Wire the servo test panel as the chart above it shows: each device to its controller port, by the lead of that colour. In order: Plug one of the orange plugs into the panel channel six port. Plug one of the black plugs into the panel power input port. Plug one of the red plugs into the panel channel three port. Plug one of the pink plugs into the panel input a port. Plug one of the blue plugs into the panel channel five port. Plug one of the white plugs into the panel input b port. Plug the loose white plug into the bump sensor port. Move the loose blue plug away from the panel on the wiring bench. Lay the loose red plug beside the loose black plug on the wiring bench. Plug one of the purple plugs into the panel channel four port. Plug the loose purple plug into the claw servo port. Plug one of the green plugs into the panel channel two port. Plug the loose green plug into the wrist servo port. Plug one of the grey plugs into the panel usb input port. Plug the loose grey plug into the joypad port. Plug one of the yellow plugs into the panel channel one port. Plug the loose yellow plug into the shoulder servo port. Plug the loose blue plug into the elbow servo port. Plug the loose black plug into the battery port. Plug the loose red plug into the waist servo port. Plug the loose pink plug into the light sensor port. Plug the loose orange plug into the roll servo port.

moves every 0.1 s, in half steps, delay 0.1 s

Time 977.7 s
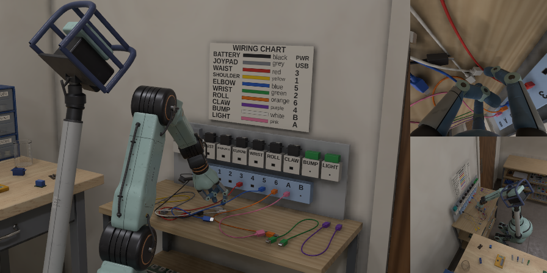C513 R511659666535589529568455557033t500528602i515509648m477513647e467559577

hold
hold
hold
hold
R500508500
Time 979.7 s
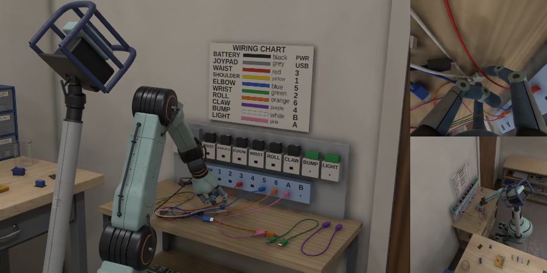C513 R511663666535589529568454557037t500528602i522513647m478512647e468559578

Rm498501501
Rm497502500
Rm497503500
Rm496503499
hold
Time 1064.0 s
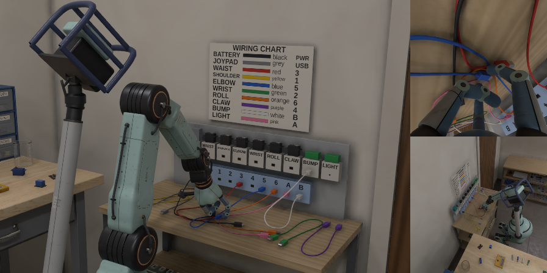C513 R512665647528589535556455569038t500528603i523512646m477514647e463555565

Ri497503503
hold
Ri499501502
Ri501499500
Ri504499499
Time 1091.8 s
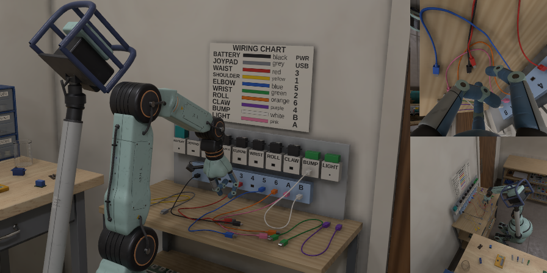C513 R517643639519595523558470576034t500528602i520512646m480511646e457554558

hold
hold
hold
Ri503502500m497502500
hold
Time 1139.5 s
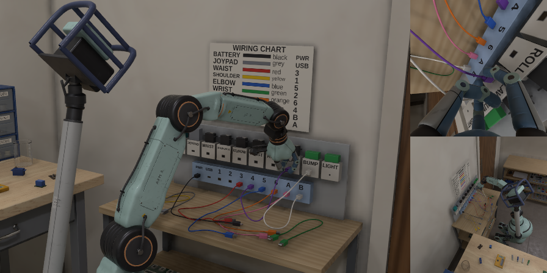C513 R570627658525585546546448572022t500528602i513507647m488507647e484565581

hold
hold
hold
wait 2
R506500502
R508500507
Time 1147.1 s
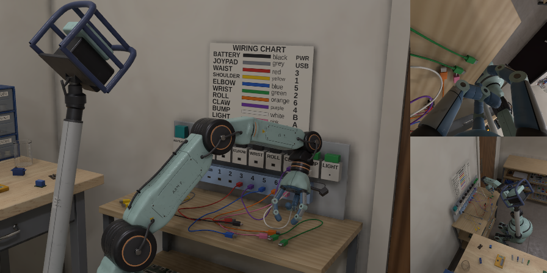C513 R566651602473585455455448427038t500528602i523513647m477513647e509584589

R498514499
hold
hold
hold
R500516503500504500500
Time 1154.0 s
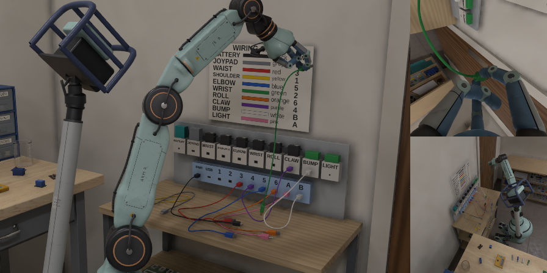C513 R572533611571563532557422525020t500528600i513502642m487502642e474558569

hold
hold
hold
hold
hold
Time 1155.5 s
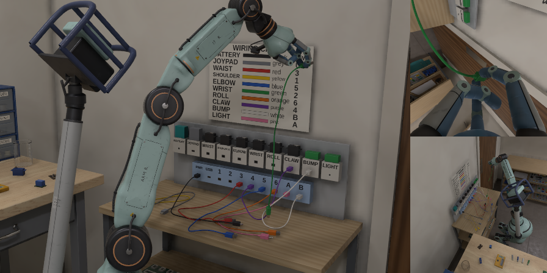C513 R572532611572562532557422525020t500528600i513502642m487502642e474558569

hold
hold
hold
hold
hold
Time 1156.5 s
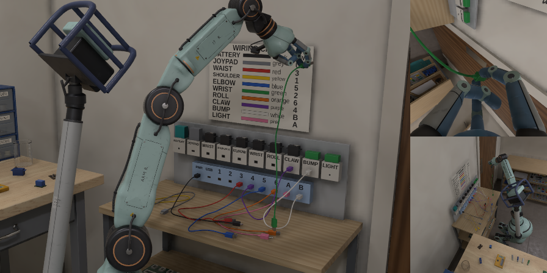C513 R572532611572562532557422525020t500528600i513502642m487502642e474558569

hold
hold
hold
hold
hold
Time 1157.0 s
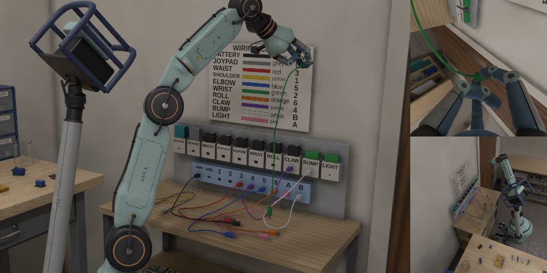C513 R572532611572562532557422525020t500528600i513502642m487502642e474558569

hold
hold
hold
hold
hold
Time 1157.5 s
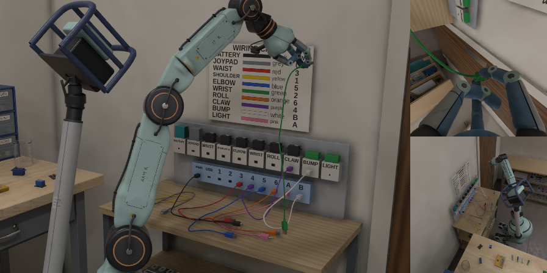C513 R572532611572562532557422525020t500528600i513502642m487502642e474558569

hold
hold
hold
hold
hold
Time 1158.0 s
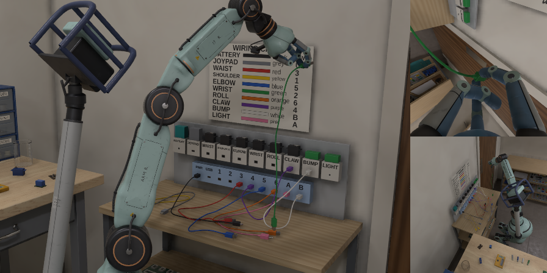C513 R572532611572562532557422525020t500528600i513502642m487502642e474558569

hold
hold
hold
hold
hold
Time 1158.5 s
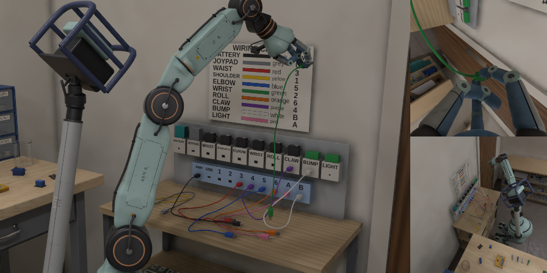C513 R572532611572562532557422525020t500528600i513502642m487502642e474558569

hold
hold
hold
hold
hold
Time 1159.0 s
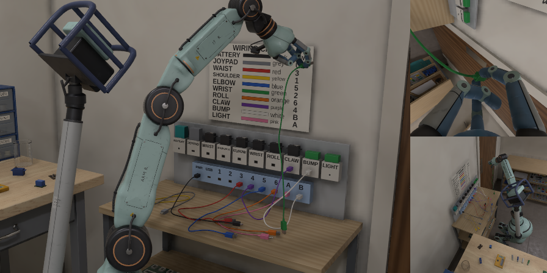C513 R572532611572562532557422525020t500528600i513502642m487502642e474558569

hold
hold
hold
hold
hold
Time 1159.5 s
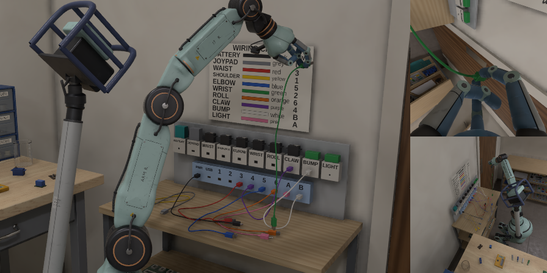C513 R572532611572562532557422525020t500528600i513502642m487502642e474558569

hold
hold
hold
hold
hold
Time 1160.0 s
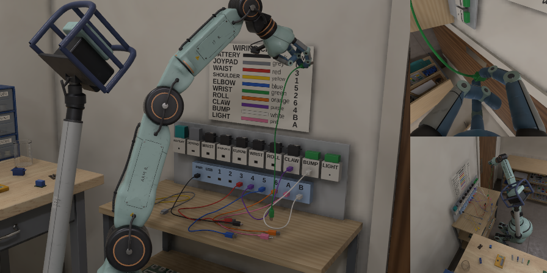C513 R572532611572562532557422525020t500528600i513502642m487502642e474558569

hold
hold
R478500516499488502500
R454500532497476503500
R443498535497470503500
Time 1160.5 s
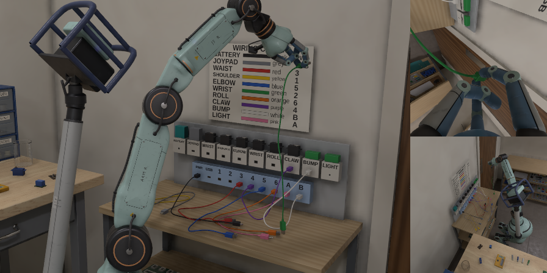C513 R568532614569563536556422529020t500528600i513502642m487502642e473558569

R446498535497472503500
R449500535498472506500
R446500538498470506500
R437500546496464505500
R422500557495458506500
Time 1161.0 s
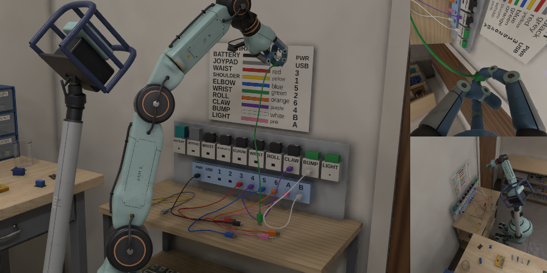C513 R553532624555566551548425546020t500528600i513502642m487502642e468557569

R408498566495450506500
R402498574492446506500
R399500577492444506500
R402502577493450505500
R409506569495468503500
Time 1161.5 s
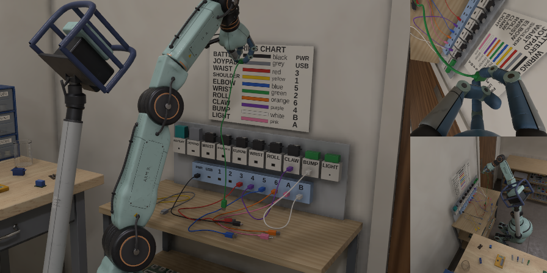C513 R523532645522573565521431569020t500528600i513502642m487502642e474559573

R419512560
R430516548502496501500
R439520540
R445522540
R448522539
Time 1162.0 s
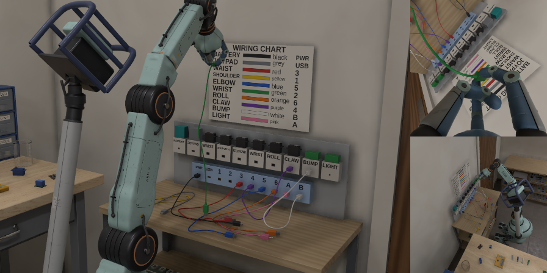C513 R504537659517573566518432571020t500528600i513502642m487502642e464556568

R465518522499500502500
R483514507
R492518501496500502500
R487526500493500502500
R483532501493500502500
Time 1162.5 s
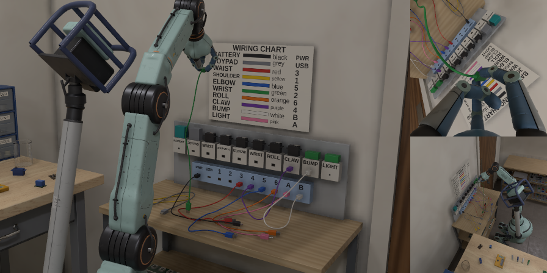C513 R498542661517576563519434573020t500528600i513502642m487502642e463555565

R483534501492500503500
R483536498492500503500
R483540496489500504500
R481544486486500504500
R480552477483500504500
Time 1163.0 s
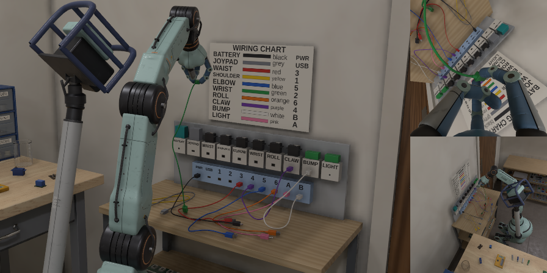C513 R493553660515582556520442579020t500528600i513502642m487502642e462554560

R478560468479500506500
R476564463475500508500
R476568461472498508500
R477568462475500508500
R485572466482502506500
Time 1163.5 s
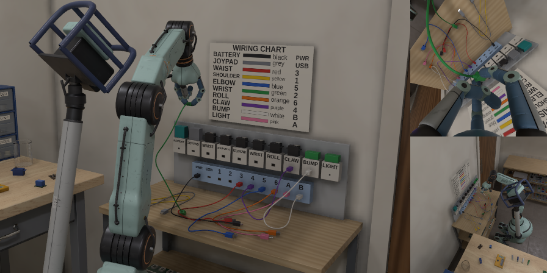C513 R487572650510592537523462589020t500528600i513502642m487502642e461554552

R491582474486504504500
R503594484496508502500
R515604495504512498500
R521604500508514497500
R525606508511514496500
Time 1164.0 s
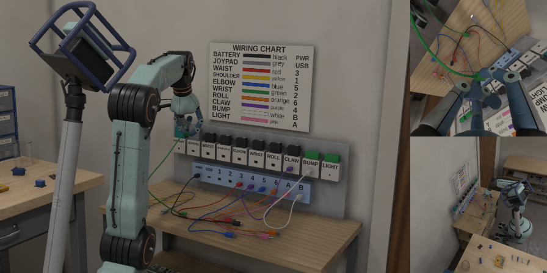C513 R489598646512593534531463588020t500528600i513502642m487502642e457554543

R530596523511512496500
R535586539511512496500
R541582557510510495500
R543574566510510495500
R546570572510510495500
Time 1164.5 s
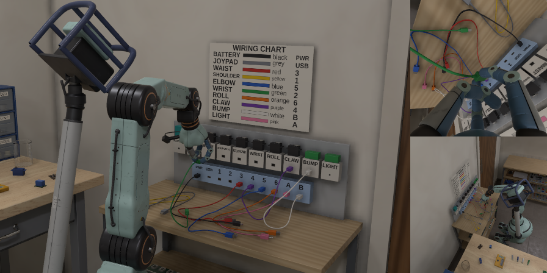C513 R498622658519589541538455581020t500528600i513502642m487502642e458554551

R548568573510510495500
R546566572510510495500
R545568573510508495500
R545568573510508495500
R543562569507508495500
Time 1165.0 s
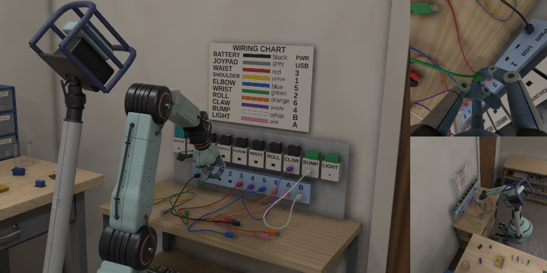C513 R511641678526585545543448574020t500528600i513502642m487502642e466558573

R538550560505506497500
R532538552505504497500
R524522537
R513510522
R505504510
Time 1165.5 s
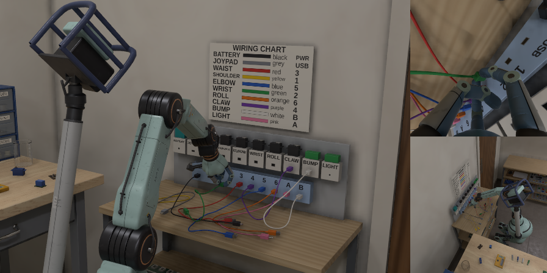C513 R518650689529584547545445571020t500528600i513502642m487502642e471563586

R503502503
hold
hold
hold
R505498510501502498500
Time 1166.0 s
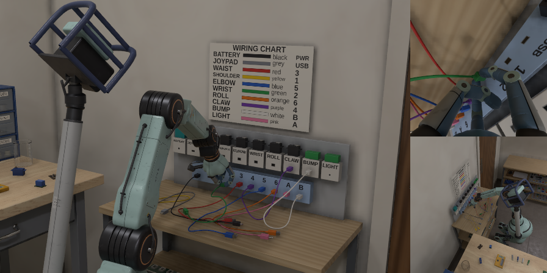C513 R518650690529584547545445571020t500528600i513502642m487502642e472563586

R510498516
R511500518501500498500
R513500516501500498500
R511500515
R508500515
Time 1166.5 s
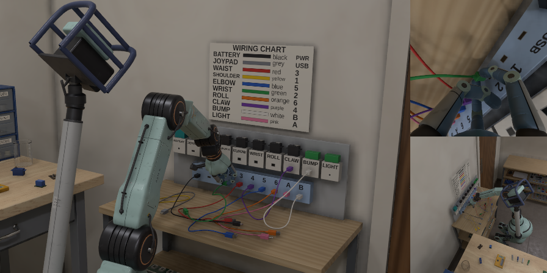C513 R521650694530583547545444570020t500528600i513502642m487502642e473565590

R508500512
R508498512
hold
hold
hold
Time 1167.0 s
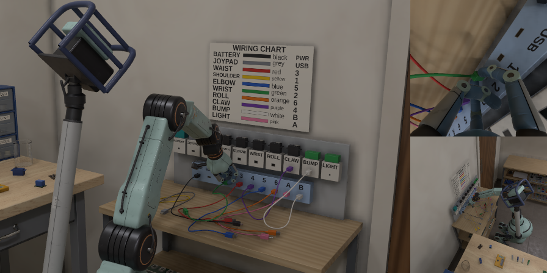C513 R522649696530583547545444570020t500528600i514499641m488498640e474566591

hold
hold
R505504504508496509500
R504502501514494520500
R507500501514498520500
R505500504510506516500
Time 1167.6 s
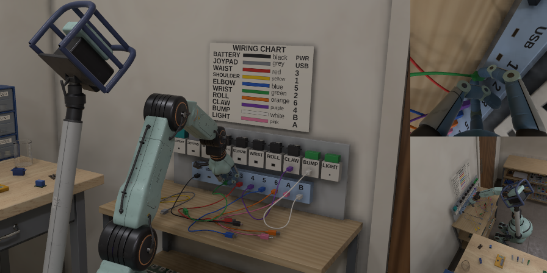C513 R522650695520582554549444567020t500528600i514500641m488498640e475566590

R500502506498510499500
R499504504487508481500
R499502507482502472500
R502500507484496473500
R505500507494494489500
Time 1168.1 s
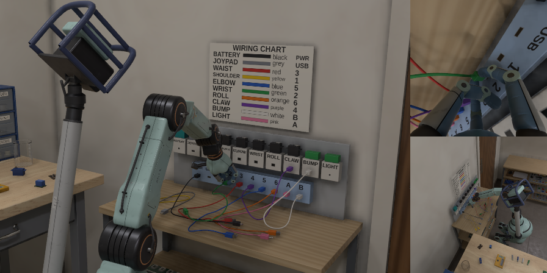C513 R522650696534582545544444570020t500528600i514500641m487498640e473566592

R506500505503498505500
R506500505506500508500
R506502505
hold
hold
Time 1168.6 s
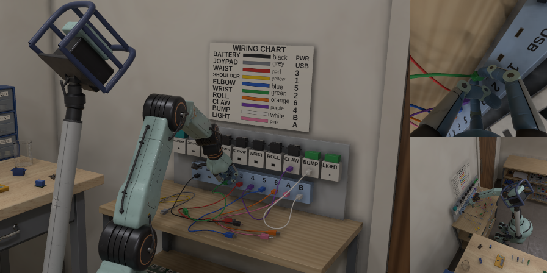C513 R522650696531583547545444569020t500528600i514499641m488497640e474566591

hold
hold
R500500497
R494500489
R489502485
R489500482
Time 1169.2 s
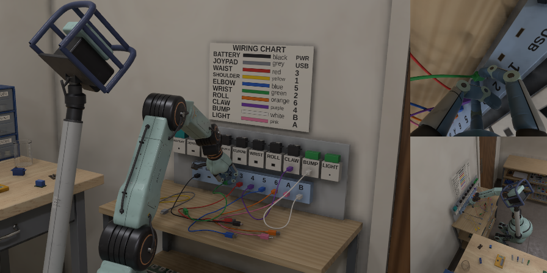C513 R521650694531582548545443569020t500528600i513502642m487500641e473565589

R490498484
R492498488
R495502493
hold
R500500500499500502500
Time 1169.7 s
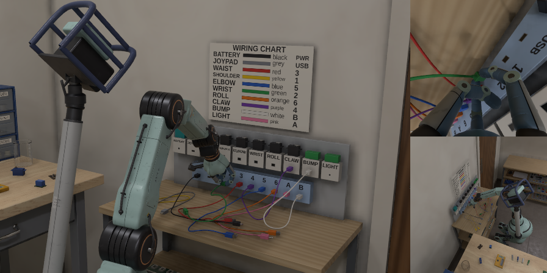C513 R519650691531582548545443569020t500528600i513502642m487501641e472564587

hold
hold
R503500508501498498500
R507502514501494496500
R507502517
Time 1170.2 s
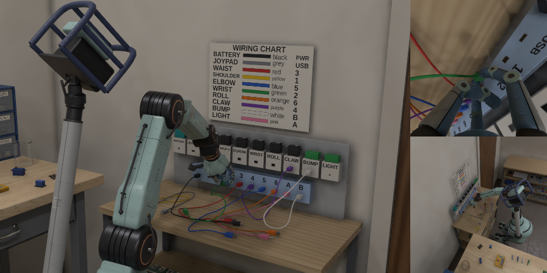C513 R520650692530582548543443570020t500528600i513502642m487501641e472564588

R508500515501498498500
R508500512
R508500512
R506500511
R505500510
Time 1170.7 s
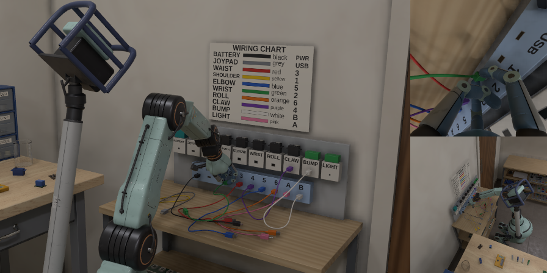C513 R521650695530582549542442570020t500528600i513502642m487501641e473566590

hold
R503502505
hold
hold
hold
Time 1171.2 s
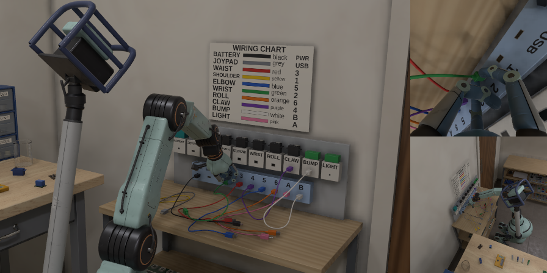C513 R522650696530582549542442570020t500528600i513501641m487500641e474566591

hold
hold
Ri504504498m496504498
Ri507506499m493506499
Ri507506499m493506499
